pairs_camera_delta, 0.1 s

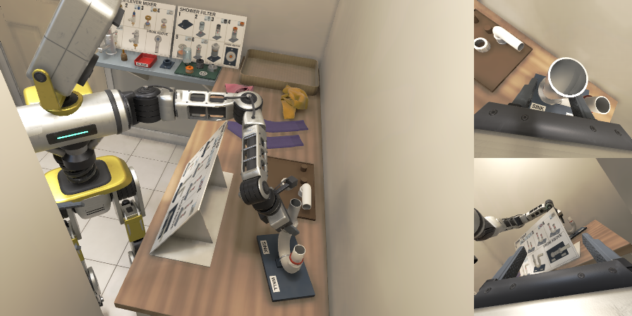R -446 189 909, 99 -14 -9, 10 92 -39, 110. L 155 188 955, 54 51 68, 26 66 -70, 61. Base. Camera 923, 10 -74 -67

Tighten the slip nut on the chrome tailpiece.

L: position x=-1 y=+0 z=+0 rotation rx=+1.2 ry=-9.0 rz=-8.1 | base forward=+0 left=+0 turn_left=+0.0
